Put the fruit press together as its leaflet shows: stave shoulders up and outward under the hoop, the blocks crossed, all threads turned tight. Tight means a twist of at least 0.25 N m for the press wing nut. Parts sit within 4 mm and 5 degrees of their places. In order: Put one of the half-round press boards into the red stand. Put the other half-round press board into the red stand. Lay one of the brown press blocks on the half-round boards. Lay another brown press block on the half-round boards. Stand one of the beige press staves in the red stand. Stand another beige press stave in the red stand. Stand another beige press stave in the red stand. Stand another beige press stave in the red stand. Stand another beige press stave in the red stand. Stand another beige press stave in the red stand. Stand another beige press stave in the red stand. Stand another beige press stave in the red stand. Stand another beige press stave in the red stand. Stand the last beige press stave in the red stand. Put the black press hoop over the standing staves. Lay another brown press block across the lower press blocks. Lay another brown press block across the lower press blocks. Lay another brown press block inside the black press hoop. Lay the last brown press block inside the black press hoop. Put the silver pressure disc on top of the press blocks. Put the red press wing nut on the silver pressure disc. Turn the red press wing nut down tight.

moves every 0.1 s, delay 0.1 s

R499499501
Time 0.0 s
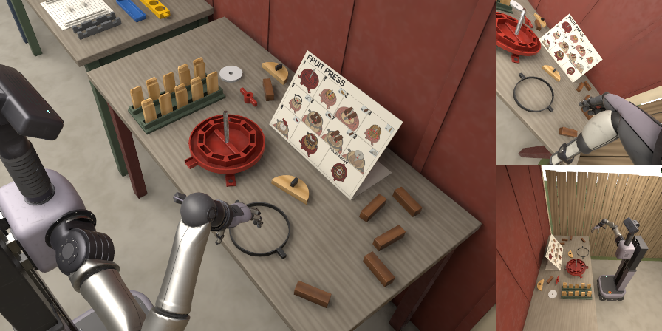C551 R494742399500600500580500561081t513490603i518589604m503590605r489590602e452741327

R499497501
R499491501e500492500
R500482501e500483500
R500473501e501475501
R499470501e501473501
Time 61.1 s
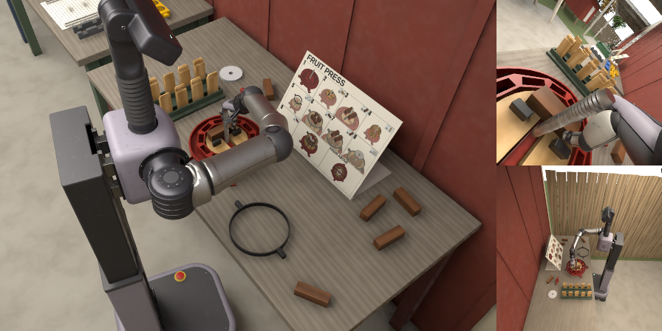C551 R484789533496600499441498581025t513519605i520556606m505557605r491537547e517722448

Rt500498500i500502500m500502500
Rt500497500i500503500m500503500
Rt500496500i500504500m500504500
Ri500505500m500505500r500499504
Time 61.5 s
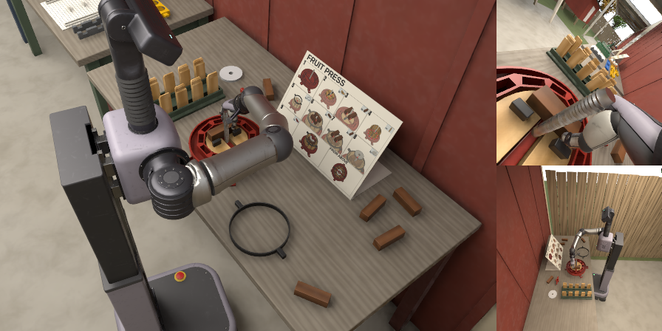C551 R485789533496600499441499581030t513517605i520559606m506559606r491537547e517722448

Rt500499500m500503500r500498505
Ri500501500r500498506
Rt500501500r500499504
Rr500499503
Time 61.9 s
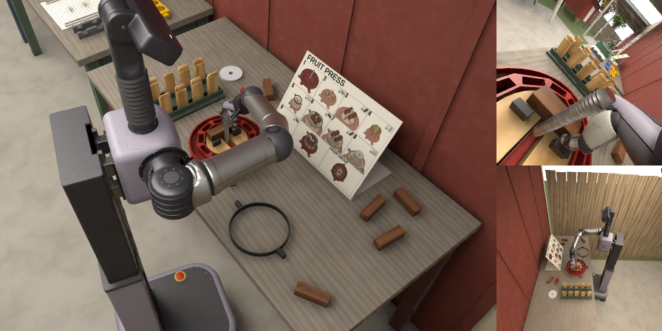C551 R485789533495600499441499581036t513514605i520563606m506563606r492534553e517722448

hold
Rr500500501
Rr500500501
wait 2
R502487497
R506476492t500497500i500503500m500503500e508488488
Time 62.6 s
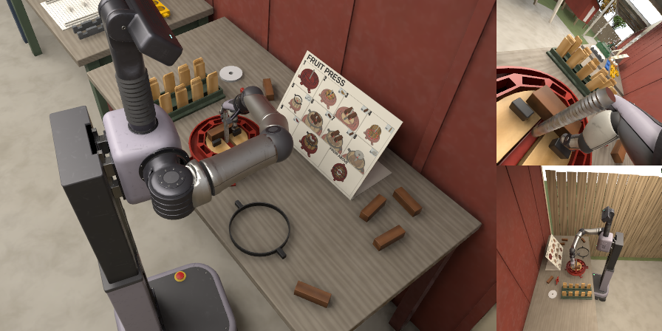C551 R485788533495600498441499581036t513515605i520563606m506563606r492534555e517722447

R517471480t500496500i500505500m500504500
R529475467
R538481457
R541487452e521496447
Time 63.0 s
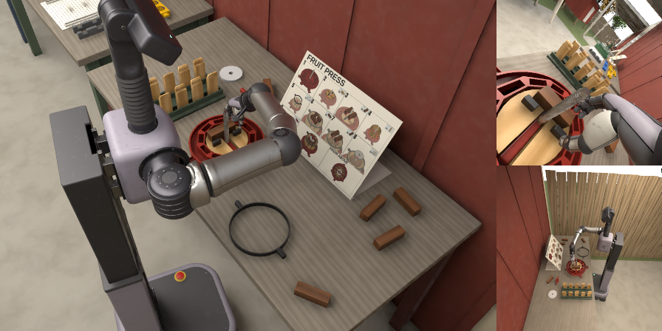C551 R491780525496600499441498581043t513512605i520567606m506567606r492534555e521717441

R542492449499500500500
R541495448
R540497447
R539498446e506504445
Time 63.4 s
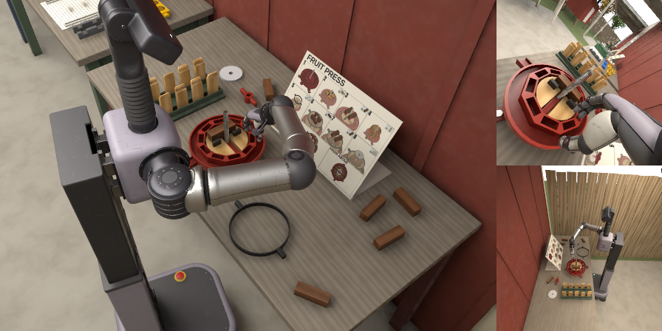C551 R508777505496600499442499581044t513511605i520568606m506567606r492534555e528716417

R538499445500501500500
R536500444499504500500
R534501444499509500500
R533501443499513500500e489499443
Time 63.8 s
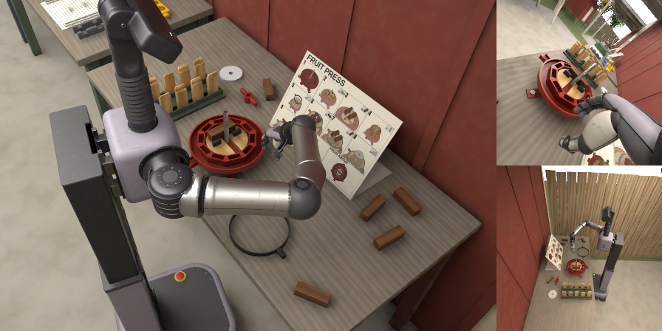C551 R520777488496600499444499583044t513511605i520568606m506567606r492534555e529717402

R531503442500516499500e484500441
R529503441500518499500e479503440
R527503440500518499500
R525505439499518499500
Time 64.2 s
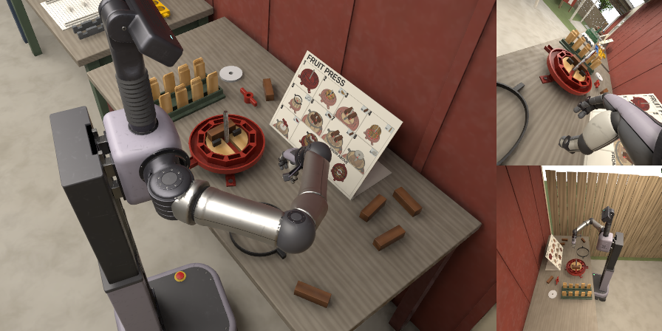C551 R531778468496600500461498592044t513511605i520568606m506567606r492534555e524717382

R523506439499518499500
R522506438499518499500
R520507438499518500500
R519508437499519499500
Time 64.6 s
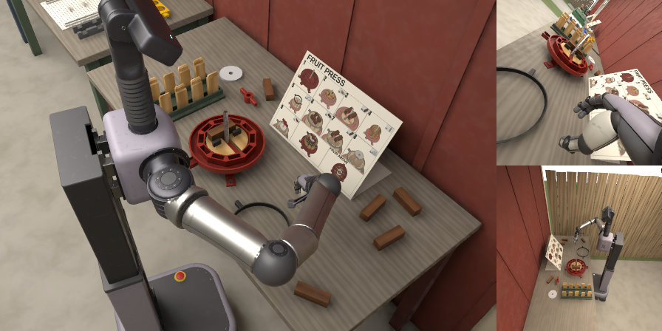C551 R541781443497600500485499599044t513511605i520568606m506567606r492534555e510718360

R517509437499519499500
R515509436499518499500
R513510436500518499500
R512512436499518499500
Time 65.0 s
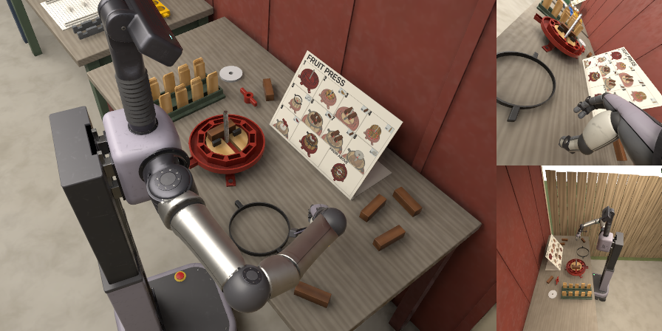C551 R547784420498600501507499600044t513511605i520568606m506567606r492534555e496719349

R511515437499519500500
R509517438499518500500
R508521440499518499500
R507524445499517499500
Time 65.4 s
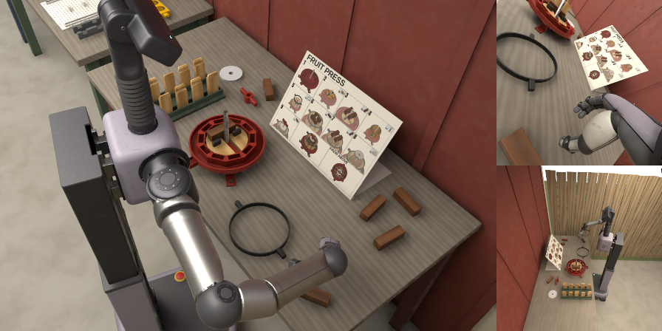C551 R550789401499600501527500596044t513511605i520568606m506567606r492534555e487721344

R505526461499513499500
R503525478499508500500
R501517492499504500500
hold
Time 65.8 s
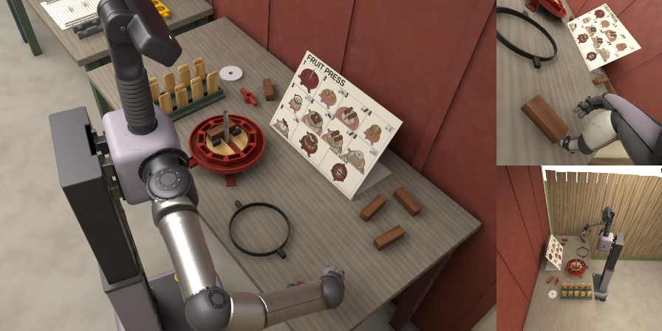C551 R552798388499600500541500591044t513511605i520568606m506567606r492534555e482722342

hold
hold
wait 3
R500499502
hold
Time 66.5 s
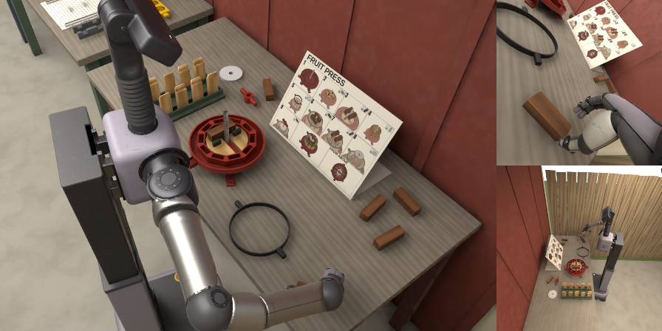C551 R552799387499600500541501591044t513511605i520568606m506567606r492534555e483722342

hold
R500499502
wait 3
R500509501t500501500i500498500m500499500
R500517501
R500522501500500499500
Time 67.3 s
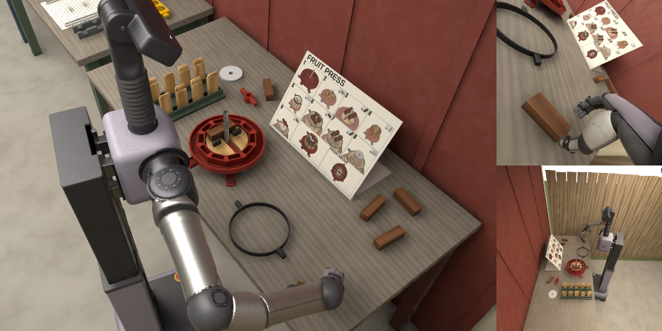C551 R552800388499600500541501591043t513511605i520568606m506567606r492534555e483722342

R500520501
R500513500
hold
hold
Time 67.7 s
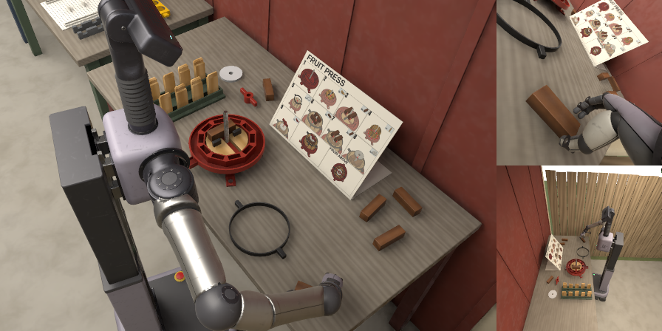C551 R552807388500600500541500591042t513512605i520566606m506566606r492534555e487722344

hold
Rt500504500i500494500m500495500
Rt500505500m500494500
Ri500493500m500494500
Rt499505500i500493500m500494500
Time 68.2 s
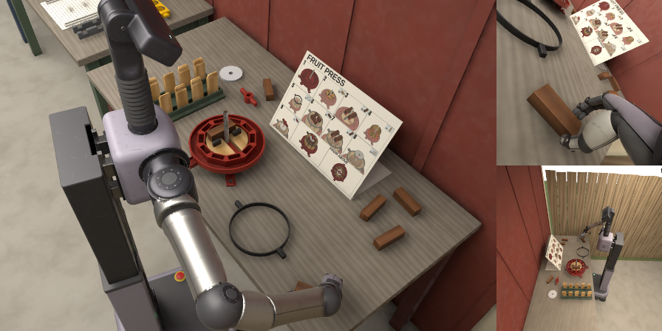C551 R552807388500600500541500591035t513515605i520562606m506563606r492534555e487722344

Rt499505500i500493500m500494500
Rt500505500i500497500m500494500
Rt500503499i499496499m500498499
Rt501512497i499493498m499496498r500500499
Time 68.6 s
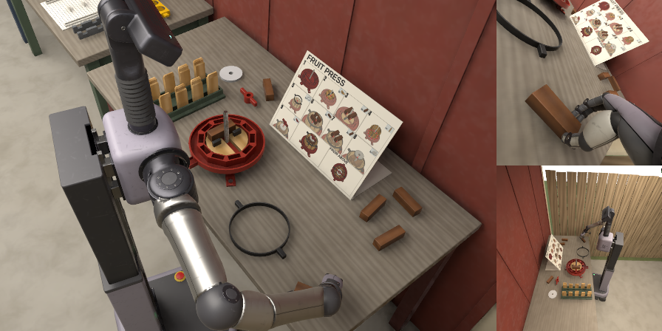C551 R552807388500600500541500591027t512517605i521557606m506557606r492534555e487722344

Rt502520494i498489496m499492496r500500497
Rt503526492i498487496m499489496
Rt503524493
Rr500500498
Rm500490496r500500498
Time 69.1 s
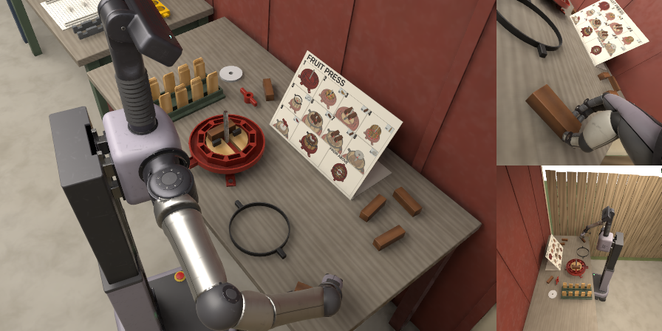C551 R552807388500600500541500591025t512519605i520556606m505556605r492534553e487722344

Rr500500498
hold
Rr500500498
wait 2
R497485506500498500500r500501498
R494472513500496500500
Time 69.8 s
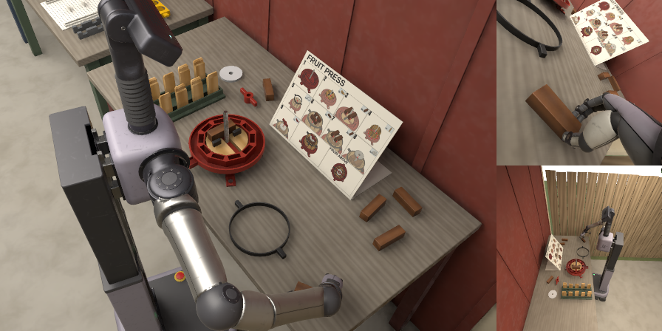C551 R552807388500600500541500591025t512519605i520556606m506556605r492534549e487722344

R488464528500492500500
R481464542500489500500
R477468554500487500500t502524492r500501499
R475472559500487500500
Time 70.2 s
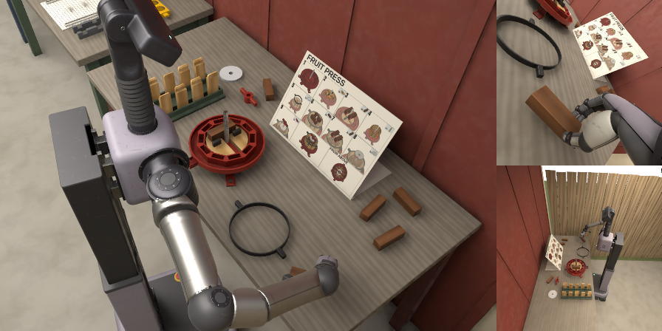C551 R548795398500600500532500595025t513519605i520556606m506556605r492535547e483722342

R473476561500486500500
R472479562500486500500
R472482562500486501500
R473483563501486501500
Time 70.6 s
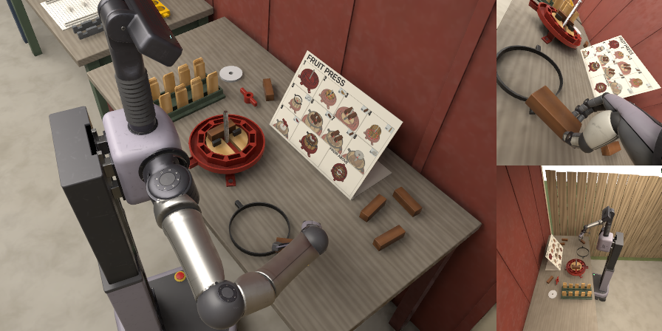C551 R537786422500600500514500599024t512519604i520556606m506556605r492536547e490721345

R472484563501486500500
R472485563501486500500
R471486563500486500500
R471487564500486500500
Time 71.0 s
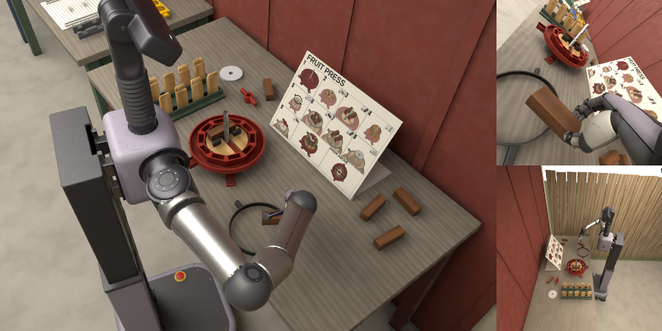C551 R529782441500600500499500600024t512519604i520556606m506556605r492536547e500718351

R471488564500486500500e542502544
R471489564501486500500
R471490564501487501500
R472490564501487500500
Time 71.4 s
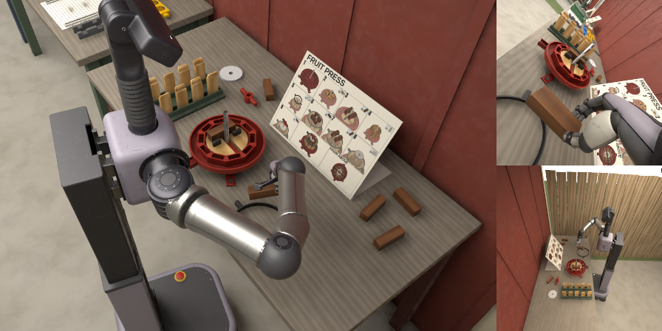C551 R519778463500600500482500598024t512519604i520556606m506556605r492536547e516717367

R472491564500486500500e529495565
R471493564500486500500e522499567
R470495564501486500500e516502570
R470497564501486500500e510504569
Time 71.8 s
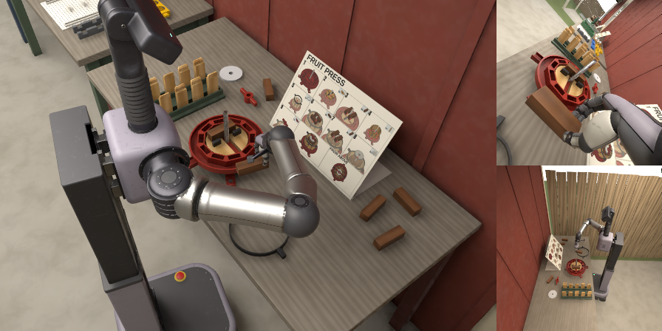C551 R509776485500600499466501594024t512519604i520556606m506556605r492536547e527715390

R471497564501486500500e504506569
R471501563500487500500e498509569
R472507561500487500500
R474511555501488500500
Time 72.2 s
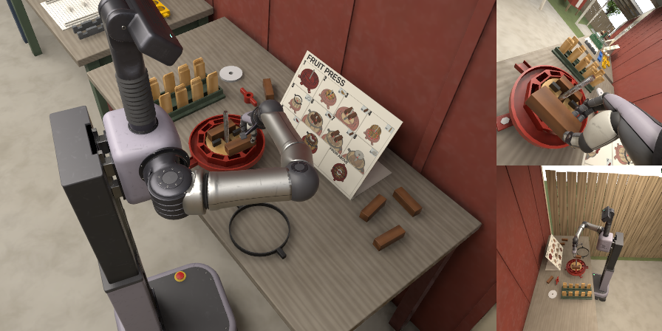C551 R500775507500600499451500587024t512519604i520556606m506556605r492536547e529717414

R481518540501490500500
R489520524501493500500
R496515510
R499508503
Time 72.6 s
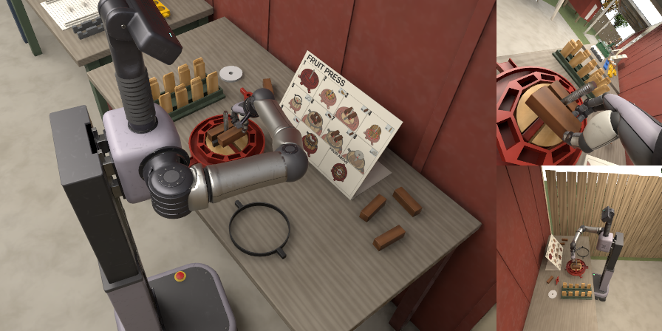C551 R493782521499600500440500580024t512519604i520556606m506556605r492536547e524723433

hold
hold
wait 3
R499499499
R499499498
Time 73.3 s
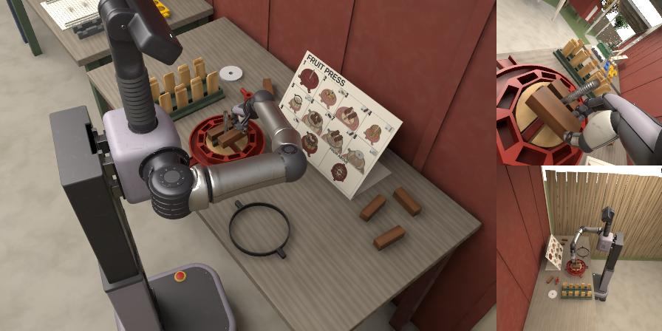C551 R494782521500600500440499580024t512519604i520556606m506556605r492536547e524723433

hold
hold
R499500500
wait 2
R499505501499501502500
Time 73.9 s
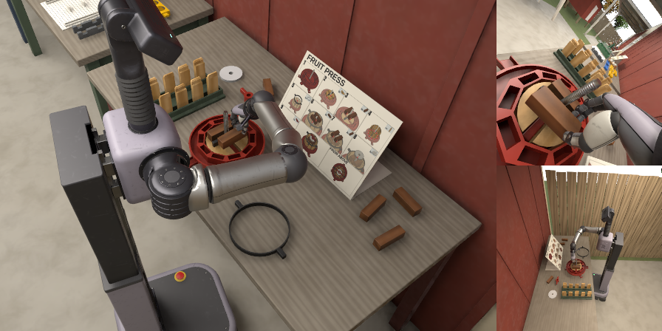C551 R493783521500600500440499580024t512519604i520556606m506556605r492536547e524723433

R498510502498501505500
R499513502498501505500e497516504
R499512501e498513502
R499510500e499509500
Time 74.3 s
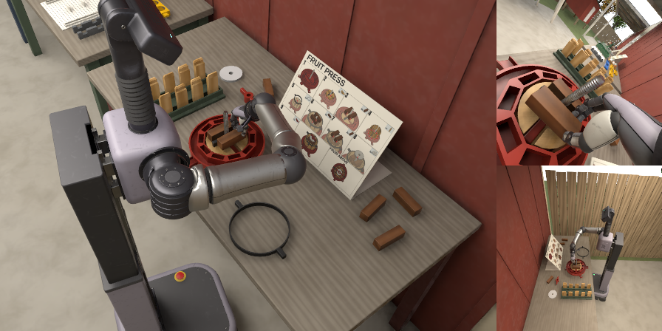C551 R493786521495600498441498581024t512519604i520556606m506556605r492536547e524727433

R499507500
R499505500
R499504500
hold
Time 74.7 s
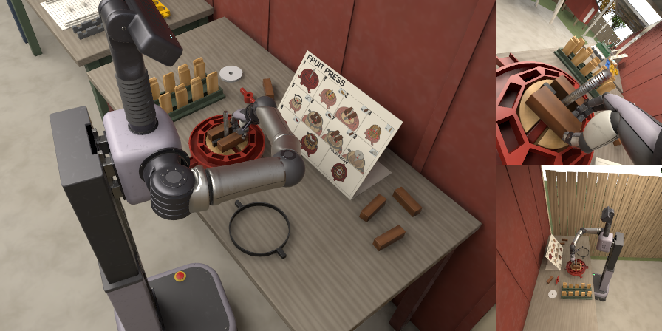C551 R493789521495600498441498581024t512519604i520556606m506556605r492536547e523729434

R499501500
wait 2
Rt501512497i499493498m500495498
Rt501500500i500499500m500499500
Rt500499500i500502500m500501500
Rt500498500i500503500m500503500
Rt500497500i500504500m500504500
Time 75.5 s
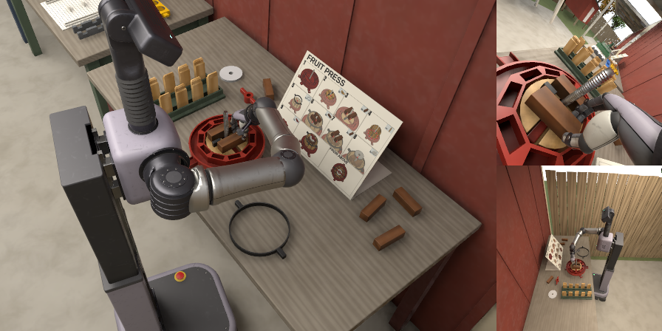C551 R493789521495600498441498581028t512517604i520557606m506557605r492536547e523729434

Rt500496500i500507500m500506500r500499502
Rt500498500i500505500m500504500r500499504
Rt501500500i500502499r500498505
Rr500499505
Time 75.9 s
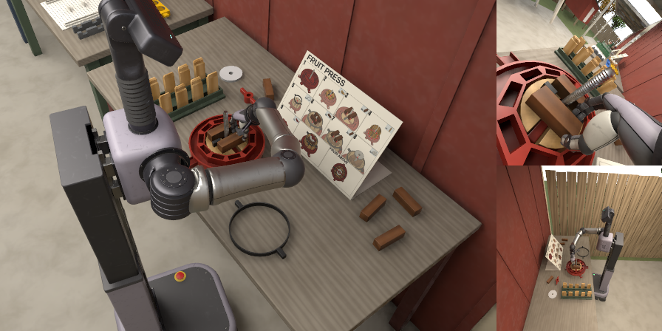C551 R493789521495600498441498581037t512514604i520564606m506563605r492535549e523729434

Rt500501500r500500505
Rt500501500
Rr500500502
hold
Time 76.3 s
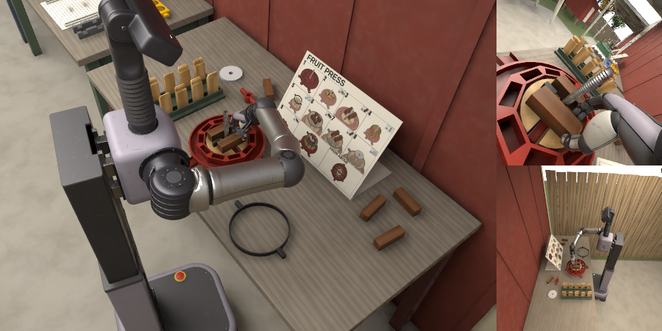C551 R493789521495600498441498581036t513515604i520563605m506563605r492534555e523729434

hold
R500485502
R501471506
R504459517
R507456527e492484522
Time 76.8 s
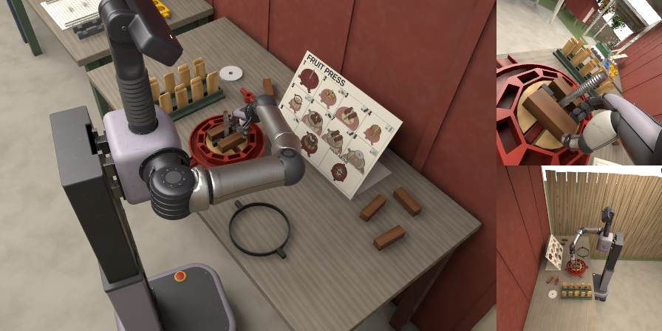C551 R493785522495600498441498581036t513515604i520563605m506563605r492534555e524727434

R509458534e488486527
R509465535e485489529
R508479530e485494526
R506491522e487499522
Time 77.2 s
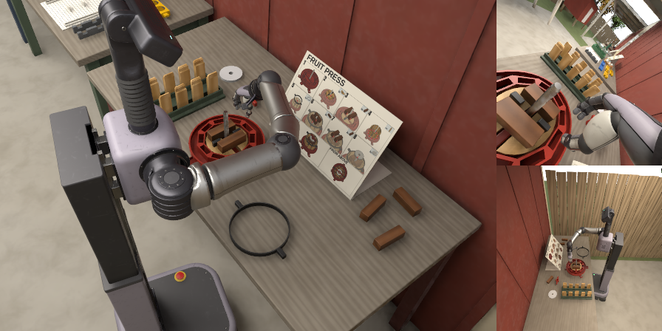C551 R497770534495600498441498581036t513515604i520563605m506563605r492534555e519721445

R503500512e492502513
Re497503504
hold
hold
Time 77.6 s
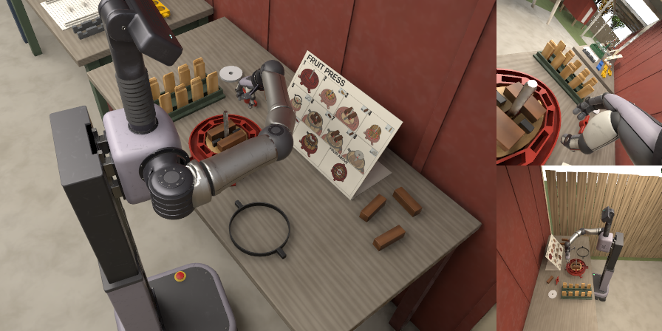C551 R498769538495600498441498581036t513515604i520563605m506563605r492534555e517722448

hold
B500501500
B499507504
B497517510
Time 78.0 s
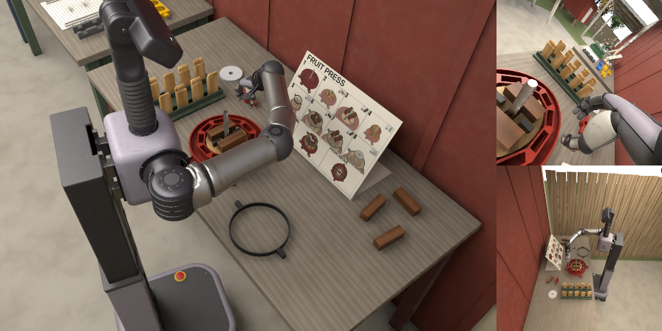C551 R498769538495600499441498581036t513515604i520563605m506563605r492534555e516722449

B496530517
B494541523
B492551528
B491557532
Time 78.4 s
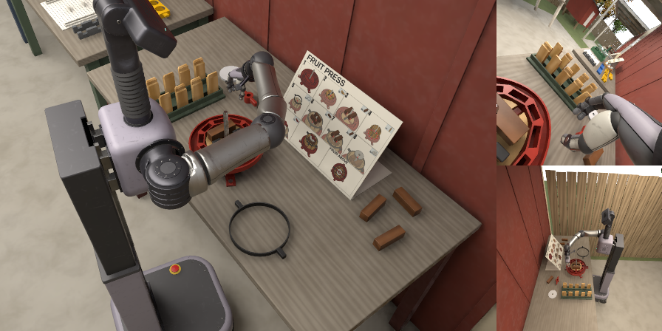C551 R488769551495600498438498578036t513515604i520563605m506563605r492534555e510722462

B490561534
B489563536
B490562535
B491558533
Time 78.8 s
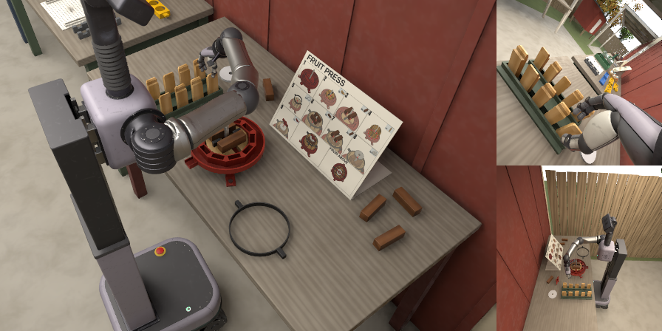C551 R462769579495600498430498571036t513515604i520563605m506563605r492534555e493722493

B492552530
B493544525
B495534519
B496522512
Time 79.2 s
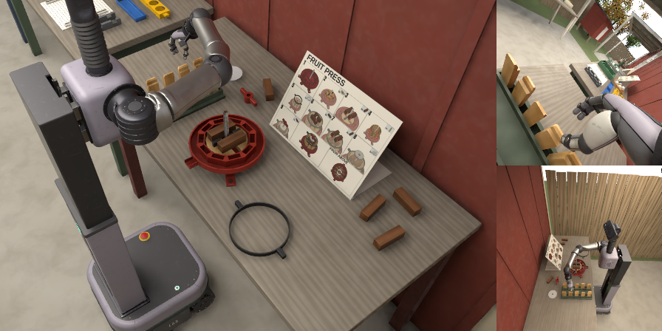C551 R436769603495600497424499565036t513515604i520563605m506563605r492534555e476722518

B498510506
hold
hold
hold
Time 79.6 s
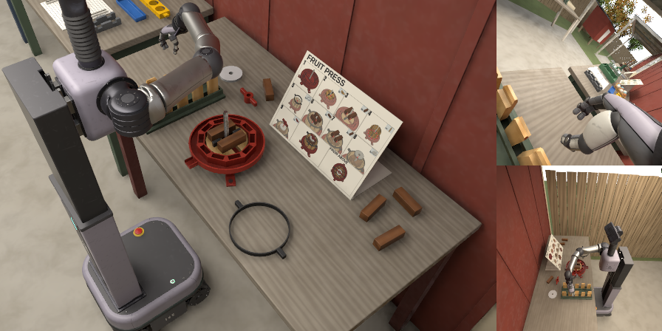C551 R429769607495600497422498563036t513515604i520563605m506563605r492534555e471722525

hold
hold
hold
hold
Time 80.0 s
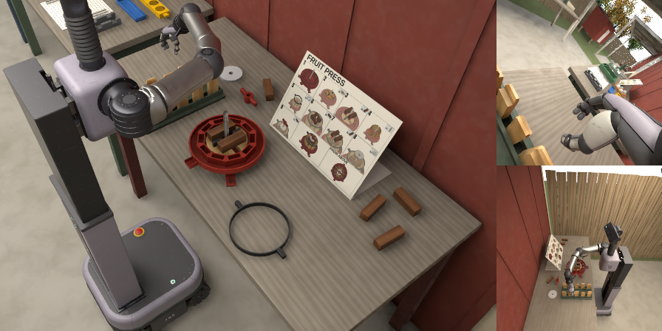C551 R430769607495600497422498563036t513515604i520563605m506563605r492534555e471722525

R504495497500503499500
R509493495501507499500
R517499492501511498500
R522510489501514497500t500503500i500497500m500497500
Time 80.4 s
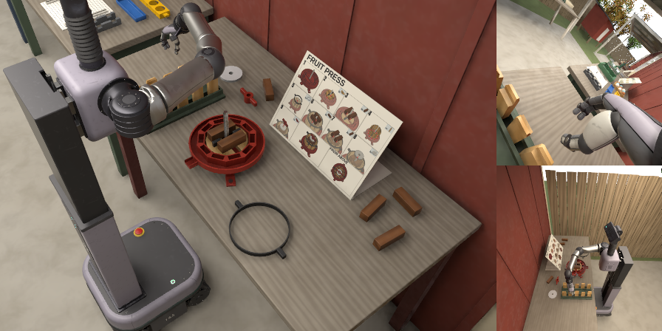C551 R432768606496600498426498567036t513515604i520563605m506563605r492534555e474720522

R522520489501515497500t500506499i500498500m499497499
R519526491501515497500t500502500i500498500m500498500
R511525494501511498500t500506499i500497500m500496499
R505520497t500499500i500501500m500501500e504506496
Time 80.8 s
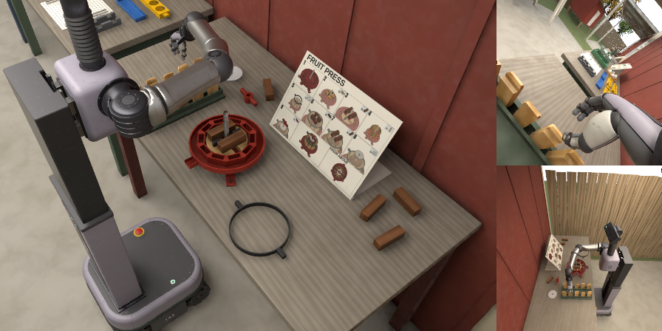C551 R439774603499600499437500578029t513519604i520561605m505561605r492534555e478718518

R501512499i500500501m500501500e501507499
R499506500500501500500t500497501e500504500
Re500501500
Ri500500499
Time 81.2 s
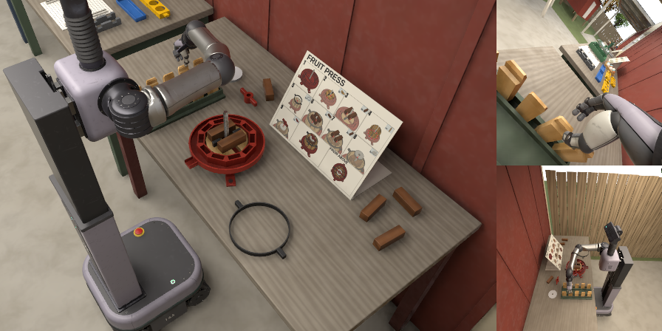C551 R440779603500600500441500581030t513518604i520561606m505561605r492534555e479720517

hold
R499500499t500501500i500499500
R499507499t500506499i500496500m500498500
R499515500t500502500i500499500
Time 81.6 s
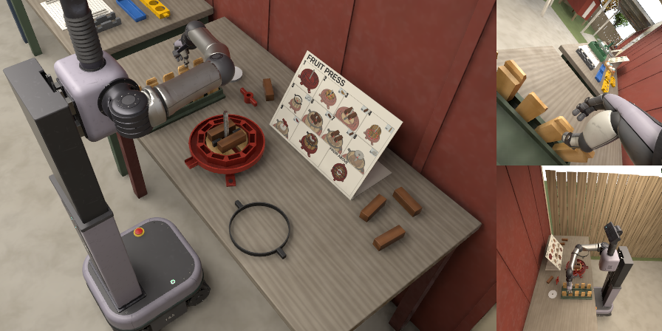C551 R440780603500600500441500581028t513519605i520559605m505561605r492534555e479720517

R499521500500500499500
R499523500i500501500
R499521500
R500517500
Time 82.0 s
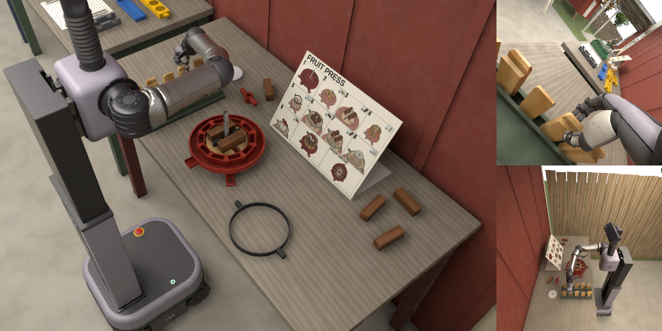C551 R440788603500600500441500581027t513520605i520559605m505559605r492534555e478724518

hold
R499504499
hold
hold
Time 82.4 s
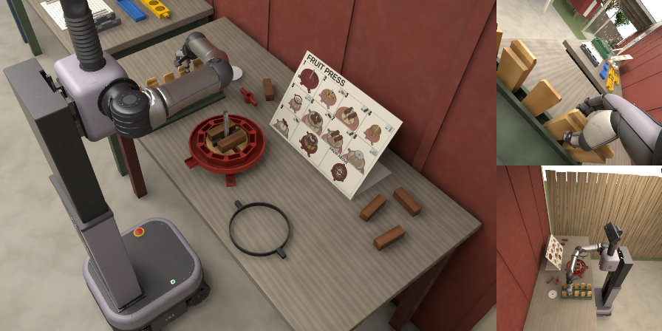C551 R440790603500600500441500581027t513520605i520559605m505559605r492534555e478725518

hold
Rt500505500i500496500m500496500
Rt500506500i500495500
Ri500495500m500496500
Rt500505500i500495500m500496500
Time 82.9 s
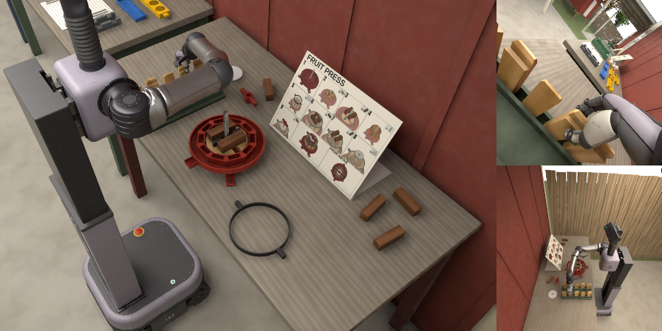C551 R440790603500600500441500581018t513525605i520555605m505555605r492534555e478725518

Rt500505500i500495500m500496500
Rt500505500i500495500m500496500
Rt500502499i500499499m500499500
Rt501508498i499496499m500498499
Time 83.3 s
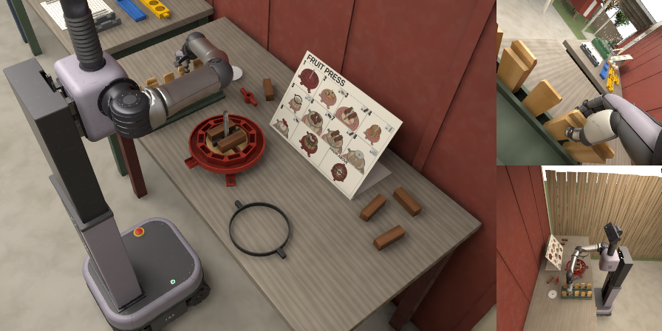C551 R440790603500600500441500581013t513526605i520552606m505552605r492534555e478725518

Rt501515495i498494498m500495498r500500498
Rt502519493i498491497m499492496
Rr500500497
Ri499490497m499491497
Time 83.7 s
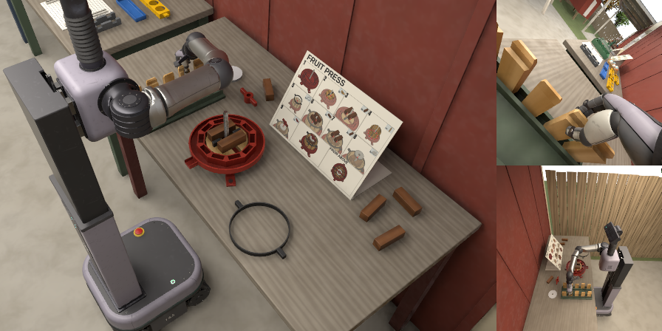C551 R440790603500600500441500581011t513529604i520552606m505552605r492534553e478725518

Rr500500498
Rr500500498
hold
Rm500492496r500500498
hold
Rr500501498
